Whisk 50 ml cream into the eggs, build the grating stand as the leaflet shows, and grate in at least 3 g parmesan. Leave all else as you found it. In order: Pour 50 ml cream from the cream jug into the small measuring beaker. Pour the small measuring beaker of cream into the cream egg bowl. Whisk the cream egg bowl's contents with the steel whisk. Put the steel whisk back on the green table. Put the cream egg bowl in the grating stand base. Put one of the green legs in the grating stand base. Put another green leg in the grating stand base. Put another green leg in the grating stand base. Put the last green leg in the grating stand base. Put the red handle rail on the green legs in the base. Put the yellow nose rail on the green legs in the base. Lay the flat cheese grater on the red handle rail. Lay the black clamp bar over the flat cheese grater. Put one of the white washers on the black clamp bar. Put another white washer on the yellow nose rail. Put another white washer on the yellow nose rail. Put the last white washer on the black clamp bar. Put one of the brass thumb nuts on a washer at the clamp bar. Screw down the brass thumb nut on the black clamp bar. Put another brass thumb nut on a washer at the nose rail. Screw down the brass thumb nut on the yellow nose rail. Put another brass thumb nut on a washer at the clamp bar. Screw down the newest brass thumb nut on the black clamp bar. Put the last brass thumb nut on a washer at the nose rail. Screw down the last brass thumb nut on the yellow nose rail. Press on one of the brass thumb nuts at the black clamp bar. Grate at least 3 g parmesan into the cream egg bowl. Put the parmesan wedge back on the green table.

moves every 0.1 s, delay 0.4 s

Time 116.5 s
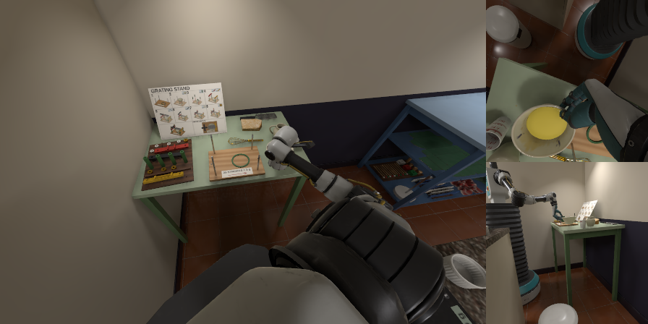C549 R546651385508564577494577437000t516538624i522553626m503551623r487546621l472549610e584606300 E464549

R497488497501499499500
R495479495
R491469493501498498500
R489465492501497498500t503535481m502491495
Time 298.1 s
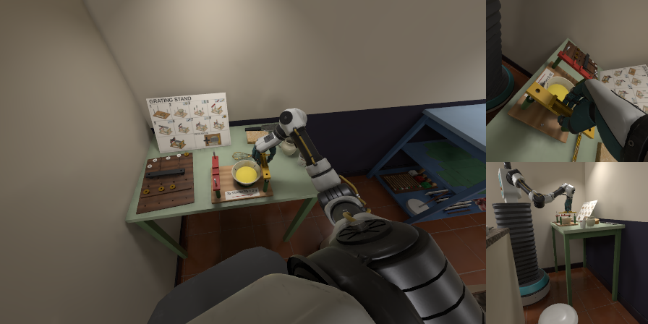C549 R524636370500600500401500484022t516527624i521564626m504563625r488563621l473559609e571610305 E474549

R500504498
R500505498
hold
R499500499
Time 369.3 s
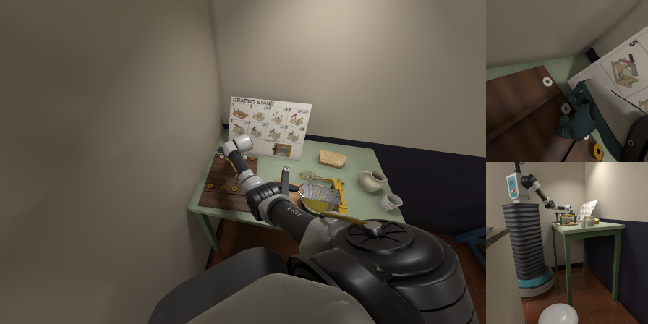C549 R489672407500600500469500595019t517523606i517570608m507544574r490540566l479539559e517612308 E474549

Rt500502500i501495500
Rt500503500i500495500
Rt500500499i500499500
R500500498t500502498i500497498m500500499r500500499l500500499
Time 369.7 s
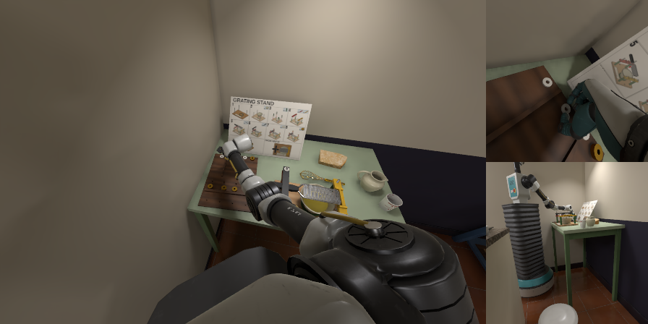C549 R489672407500600500469500595010t517529606i518563608m507544574r490540566l479539559e517612308 E474549

Rt501503498m500500497r500500497l501500497
Rt501504499i501496498
Rt500504499m500500497r500500497
Rm500500497r500500497l500500498
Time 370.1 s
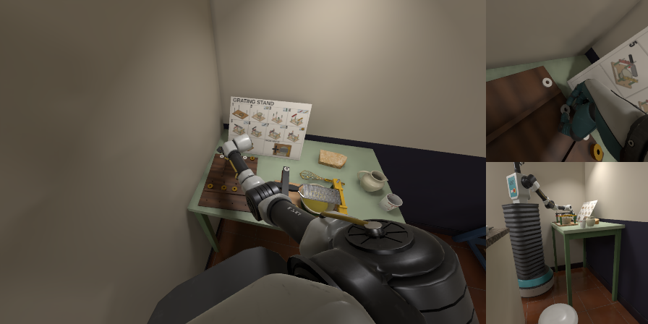C549 R489672407500600500469500595009t517529606i518561608m507544573r490540566l479539559e517612308 E474549

Rm500500497l500500498
Rm500500497r500500497l500500498
hold
Rm500500497r500501498l500501498
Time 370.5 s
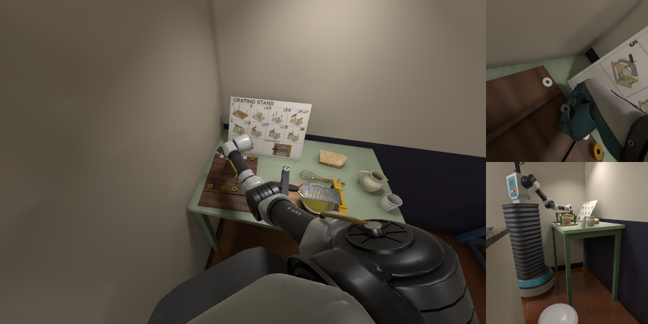C549 R489671407500600500469500595008t518530607i518562608m507544570r490540562l479539556e517612308 E474549

hold
R500493499
R500485499r499501499l500501499
R507476499500497499500t499503498i501494498
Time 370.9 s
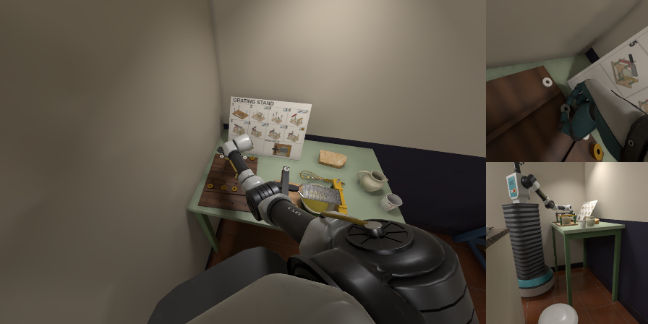C549 R489671407500600500469500595008t518530607i518562608m507544566r490540559l479539554e517612308 E474549

R519472497500493498500
R535473495500488498500
R547476492500486498500
R554479488499487499500
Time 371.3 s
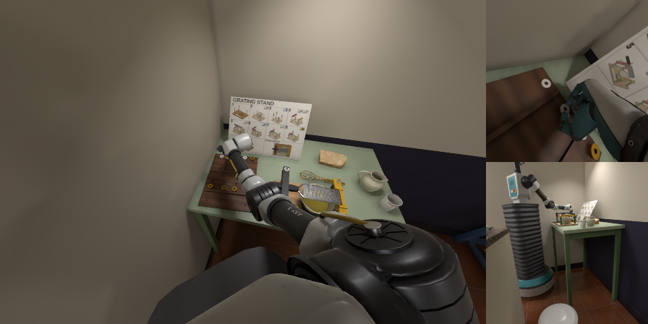C549 R489669407500600500469500595007t518530607i518561608m507544565r490541558l478541553e517612308 E474549

R555480483499489499500
R552480478499492501500
R550478472500495502500
R538481474500497502500
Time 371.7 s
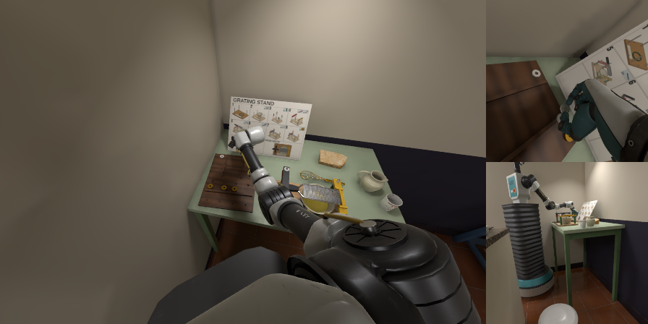C549 R503660406503600500456501590007t518531607i518561609m507544565r490541558l478541552e527616307 E474549

R520488484
hold
hold
R498499500
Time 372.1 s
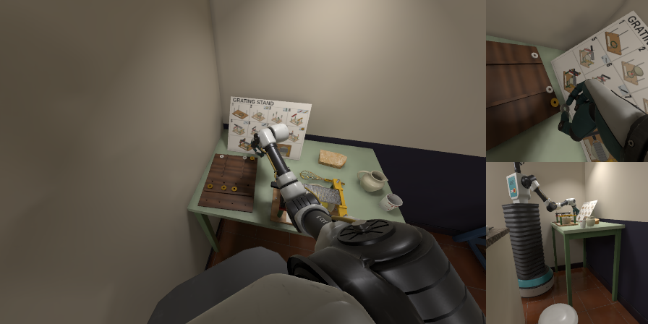C549 R523652396501600500447500585007t518531607i518561609m507544565r490541558l478541552e553620300 E474549

hold
hold
B499500496
B497501484
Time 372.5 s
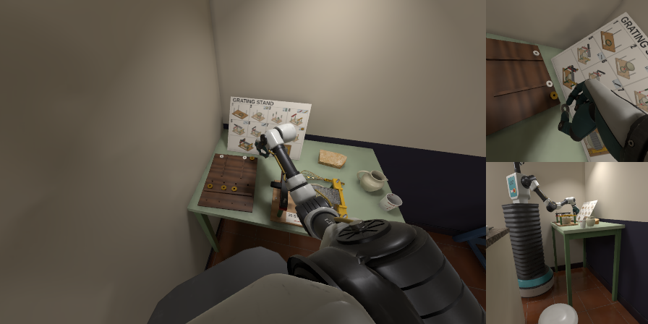C549 R525651395501600500447501585007t518531607i518561609m507544565r490541558l478541552e556620300 E474549

B495503467
B492505450
B490506438
B489506430
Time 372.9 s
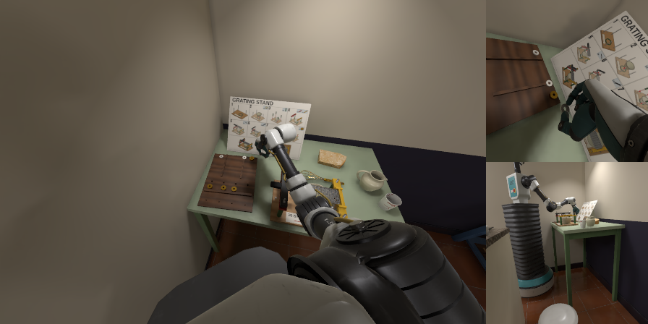C549 R525651395501600500447501585007t518531607i518561609m507544565r490541558l478541552e556620299 E474549

B489506429
B490506434
B491506443
B493504458
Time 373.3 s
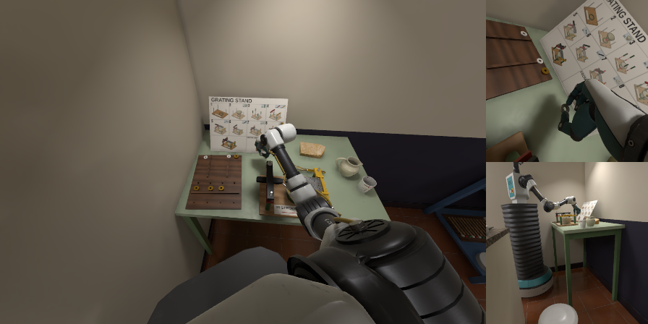C549 R525651395501600500447501585007t518531607i518561609m507544565r490541558l478541552e556620299 E474549

B496502475
hold
R500500501500500500500
hold
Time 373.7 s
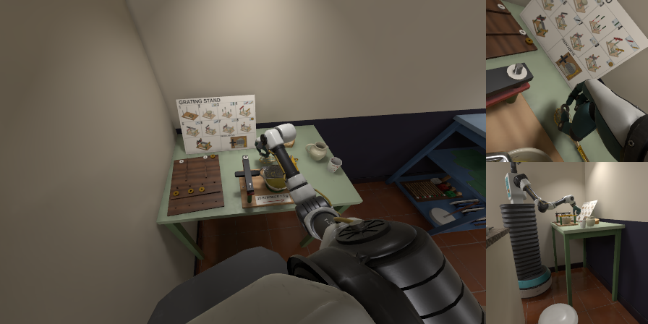C549 R525651395501600500447500585007t518531607i518561609m507544565r490541558l478541552e554620302 E474549

hold
hold
R499497497
hold
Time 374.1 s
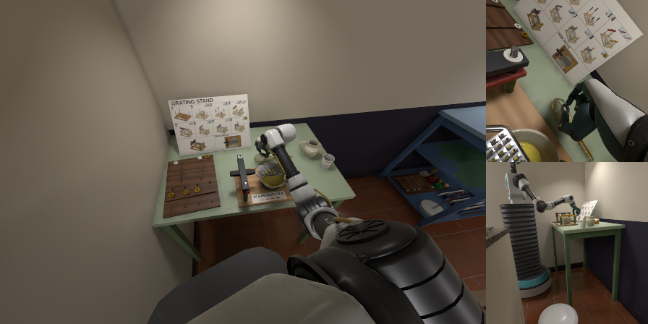C549 R525651395501600500447500585007t518531607i518561609m507544565r490541558l478541552e556620300 E474549

hold
hold
R515489494500498500500
R532481489500496500500
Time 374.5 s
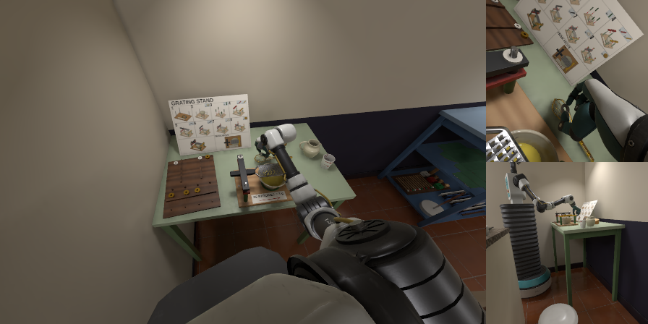C549 R525651395501600500447500585007t518531607i518561609m507544565r490541558l478541552e556620300 E474549

R545474485500495500500
R546475484500495500500
R540478485500495500500
R535482487500496500500
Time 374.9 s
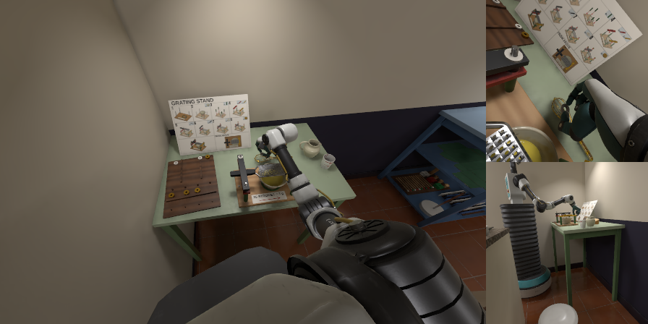C549 R530648394501600500445500583007t518531607i518561609m507544565r490541558l478541552e563619299 E474549

R528487489500496500500t498502499i501494497r500501499
R522492491500497500500
R513496494
R506498497
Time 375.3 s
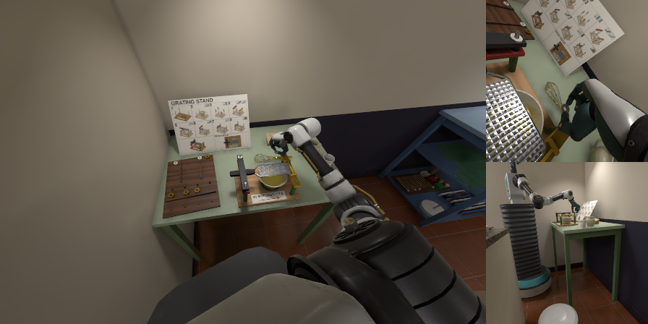C549 R543642389501600500440500580007t518531607i518561609m507544565r490541558l478541552e580611297 E474549

hold
R499499500
hold
R499500501
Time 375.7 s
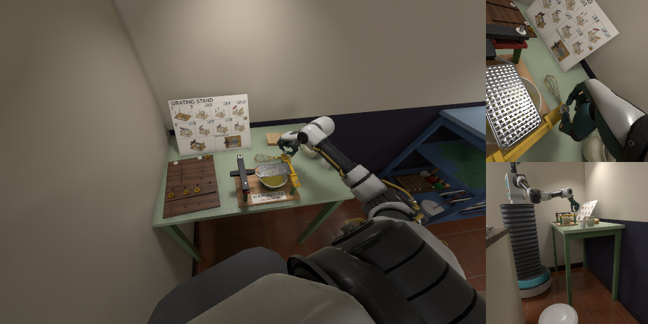C549 R551639386501600500438500578007t516530607i518561608m507544565r490542557l478541552e595600294 E474549

R501503502
R501504502
hold
R499500500500499500500
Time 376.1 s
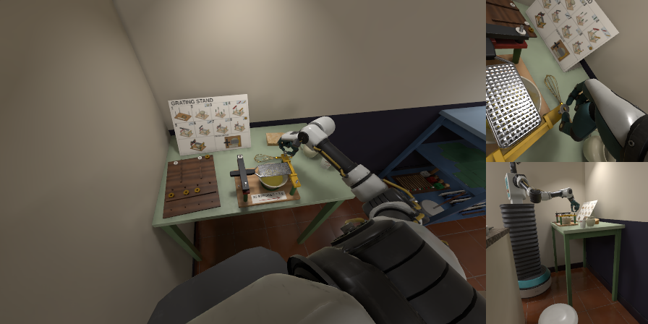C549 R552639386501600500438500578007t516530607i518561608m507544565r490542557l478541552e595599294 E474549

hold
Rt501503498
hold
R500498499
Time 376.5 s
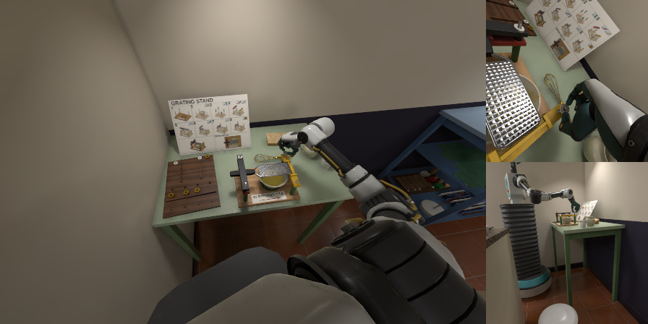C549 R552641387501600500437500578007t516530607i518561608m507544565r490542557l478541552e594601294 E474549

hold
R500500498
R499502498
R499502499
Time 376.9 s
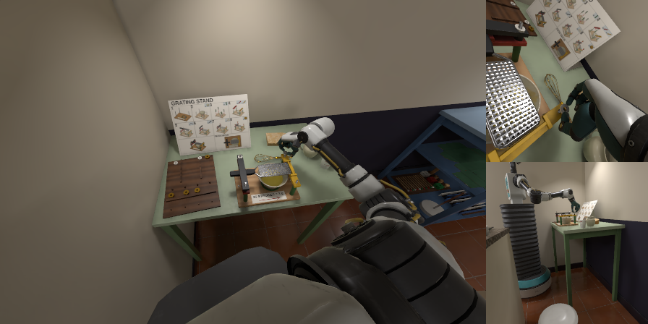C549 R552641387501600500437500578007t517530607i518561608m507544565r490542557l478541552e594601294 E474549

hold
hold
hold
hold
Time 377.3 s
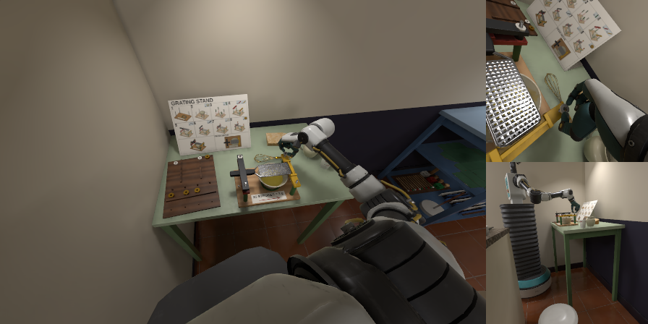C549 R552642387501600500437500578007t517530607i518561608m507544565r490542557l478541552e594601294 E474549

hold
hold
R498499500
hold
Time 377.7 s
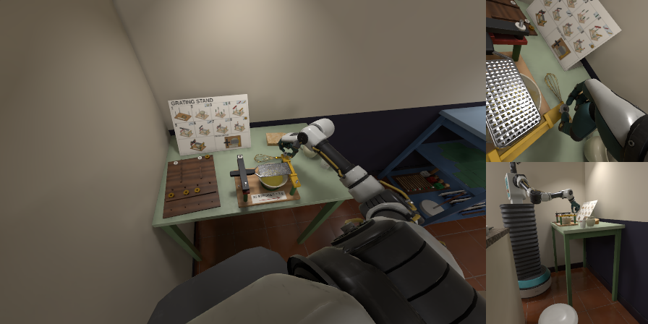C549 R552642387501600500437500578007t517530607i518561608m507544565r490542557l478541552e594601294 E474549

hold
hold
R499500499
R499504499
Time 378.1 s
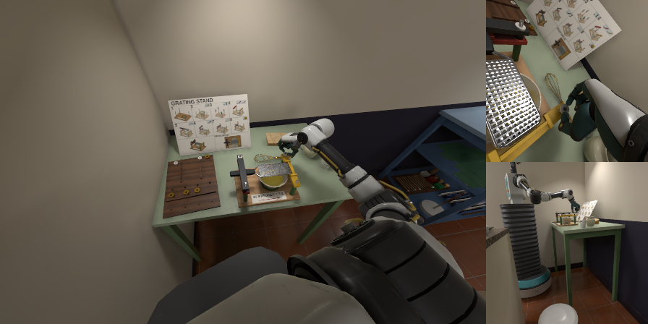C549 R552642387501600500437500578007t517530608i518560608m507544565r490542557l478541552e594601294 E474549

R499508499
R499510499
R500508499
hold
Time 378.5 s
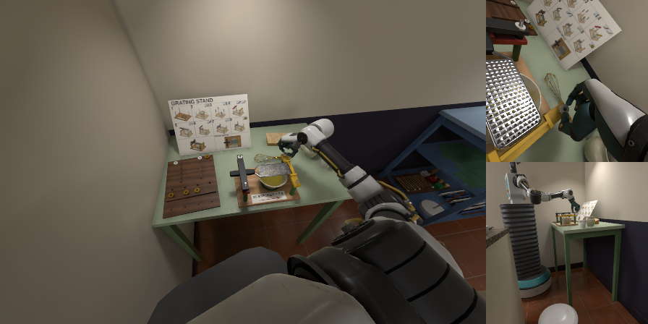C549 R552643387501600500437500578007t517530608i518560608m507544565r490542557l478541552e593602294 E474549

hold
hold
Ri500496498
Rt500501499i500499499
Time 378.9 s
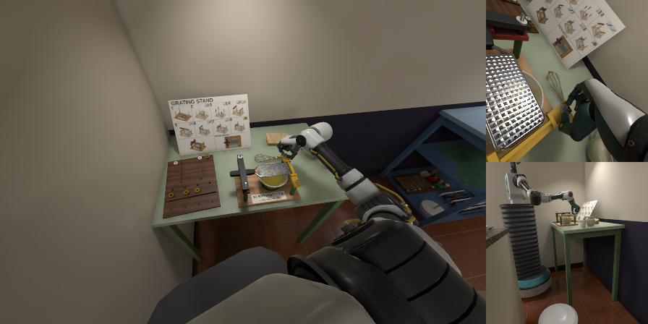C549 R552646387501600500437500578007t517530607i518561608m507544565r490542557l478541552e592603293 E474549

Rt500499500i500501500
R499499499t500496500i500503500
Rt500494502i500505500
Rt499493501i499509500m500499504r500499504l500499503
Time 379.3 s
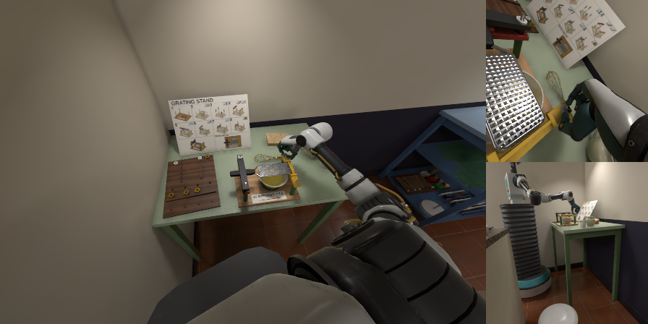C549 R552646387501600500437500578007t517531607i518561608m507544565r490542557l478541552e592603293 E474549

Rt500496499m500500506
Rt500498498m500500506
Ri499501500m499500505r500498503l500500502
Rm499500504r500498503
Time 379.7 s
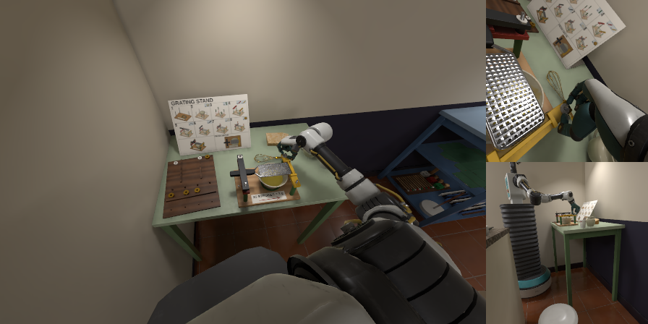C549 R552646387501600500437500578015t517525608i518566608m507544565r490542558l478541553e592603293 E474549

Rr500499503l501500502
Rr500500502
Rl500500502
Rr500501502l500500502
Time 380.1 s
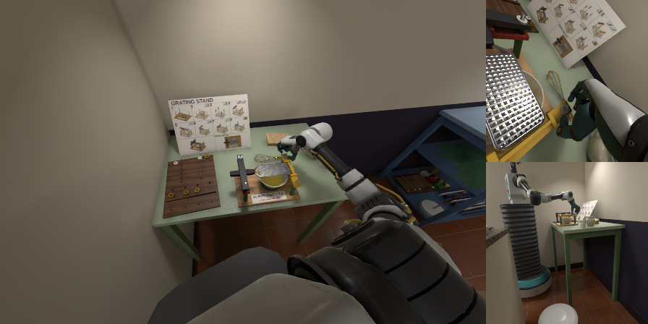C549 R552646387501600500437500578019t517523606i517571608m506543573r490539563l478540556e592603293 E474549

hold
hold
R493479500499503500500l501499501
R486465501498506499500
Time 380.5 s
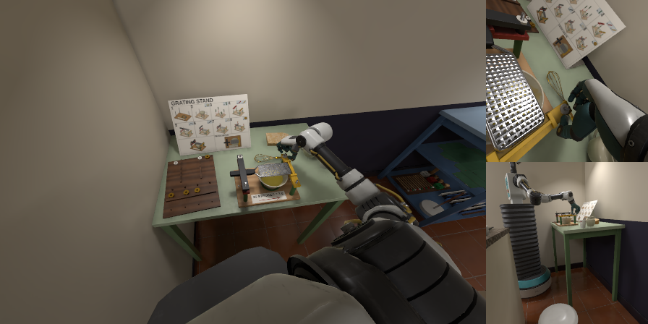C549 R552646387501600500437500578019t517523606i517571608m506544574r490539565l478540558e592603293 E474549

R473476507498509499500
R462505512498510499500
R456528520500509500500
R458535526502506500500
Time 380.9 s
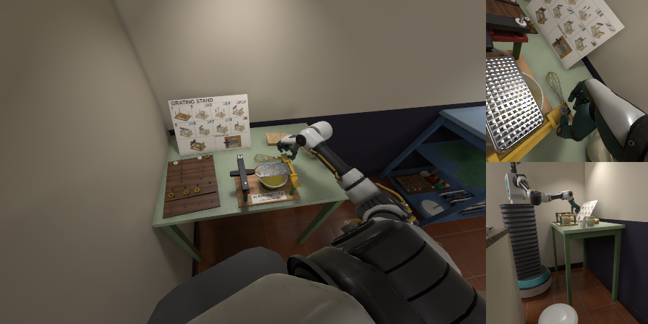C549 R551642387501600500439501579019t517523606i517571608m506544574r490540566l479539559e592603293 E474549

R471527521503503500500
R486514510
hold
R501499498
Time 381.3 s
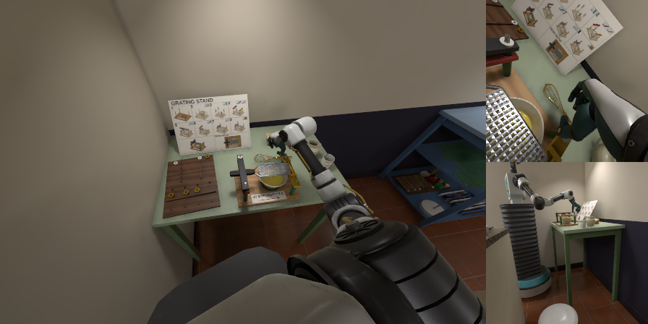C549 R537646394501600498449502586019t517523606i517571608m506544574r490540566l479539560e568616299 E474549

hold
B500500502
B501499511
B503498525
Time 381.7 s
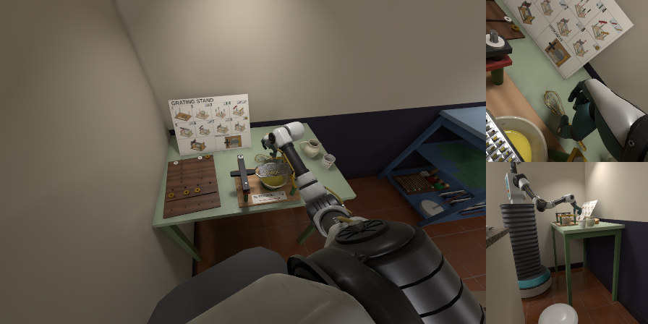C549 R533650397501600500450500586019t517523606i517571608m506544574r490540566l479539560e563618300 E474549

B504497540
B505497553
B507496565
B508496572
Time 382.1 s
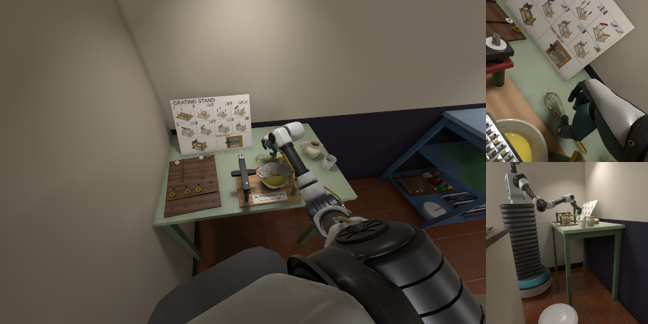C549 R533650397501600500450500586019t517523606i517571608m506544574r490540566l479539560e562618301 E474549

B508496577
B508496578
B508495577
B507496570
